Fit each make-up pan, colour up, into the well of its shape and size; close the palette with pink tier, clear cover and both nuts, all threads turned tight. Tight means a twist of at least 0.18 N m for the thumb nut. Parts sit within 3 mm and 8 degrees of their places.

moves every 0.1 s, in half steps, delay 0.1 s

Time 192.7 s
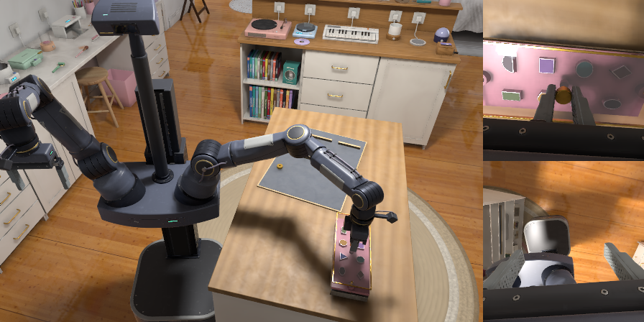C541 R361679431500600500400500498110e335648499 L581759440500600500477500403021e540701507

L499508502
L498506503
hold
hold
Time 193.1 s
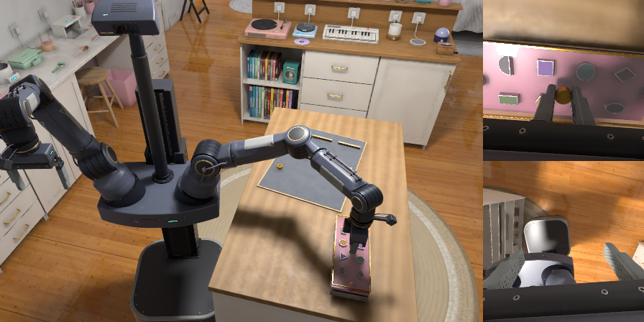C541 R361679431500600500400500498110e335648499 L582761440500600500477500403021e541702507

hold
L497500501500500500510
L497500501500500500509
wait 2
L499480502
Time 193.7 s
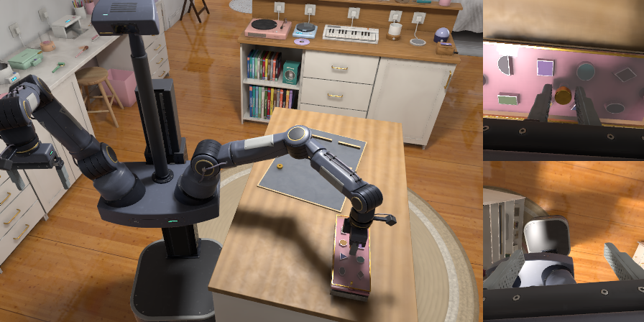C541 R362679431500600500400500498110e335648499 L582761440500600500477500403030e541702507

L498452503
L496442526498494499505
L491460567500482500500
L489480601500474500500
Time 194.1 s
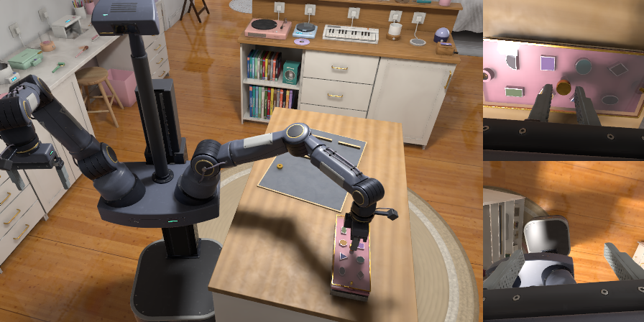C541 R361679431500600500400500498110e335648499 L581753444500600500480500402030e539696513

L487490612500472500500
L487494612500470500500
L487496612500470500500
L488498610500470500500
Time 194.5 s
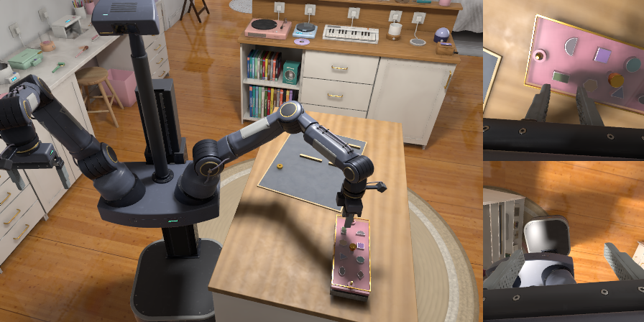C541 R362679431500600500400500498110e335648499 L578751467501600500501500400035e533686534

L488498615499470502500e457468584
L485500611499472502500e457474577
L486500614502470501500e450474573
L486500609502472501500
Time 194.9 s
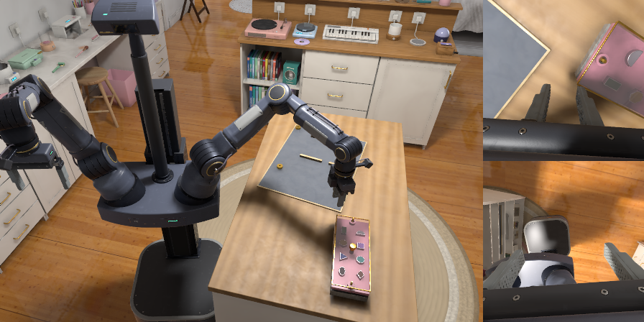C541 R362679431500600500400500498110e335647499 L575751493501600500526500403035e523680550

L488502615500470500500
L487502612500470500500
L488502610500472500500
L486504609500472500500e452494548
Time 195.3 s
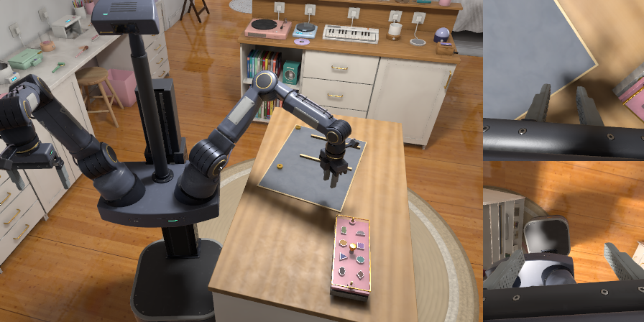C541 R361679431500600500400500498110e335648499 L573752514501600500544500410035e511675562

L487504612500470500500
L488504610502472501500
L489504613502470501500
L488506610500470500500e459506536
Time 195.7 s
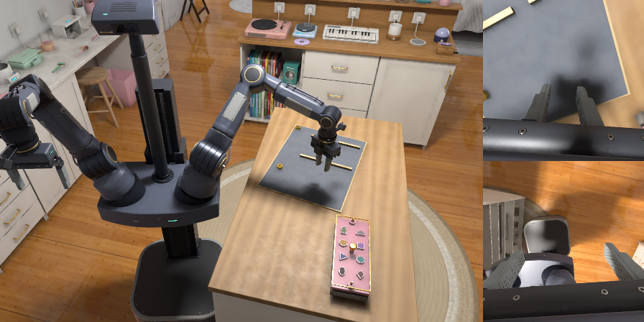C541 R361679431500600500400500498110e335648499 L570753541500600500564500423035e500674570

L488506610500472500500e461510537
L487506612500472500500e464510532
L487506608500472500500e470510526
L487508612500470500500e471514527
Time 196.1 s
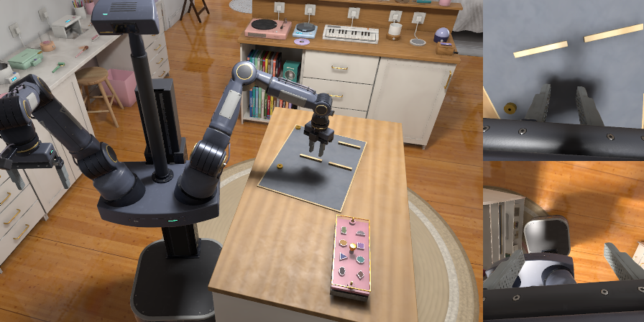C541 R361679431500600500400500498110e335648499 L567755564500600500579499439035e492677577

L488508610500470500500e478516524
L486508609502470501500e484518523
L486510609502472501500
L489510609500472500500
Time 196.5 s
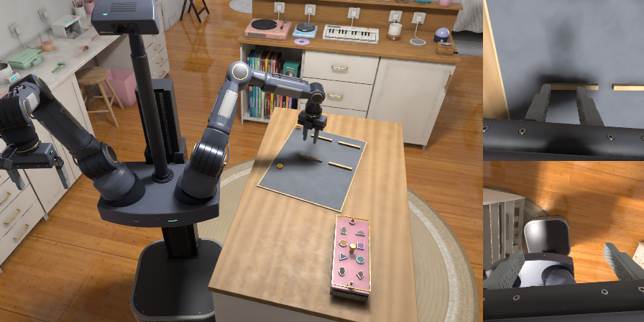C541 R361679431500600500400500498110e335647499 L564757588500600500590500457035e488681583

L489512609500470500500
L488514610503470499500
L487516608503472499500
L489520604500472500500
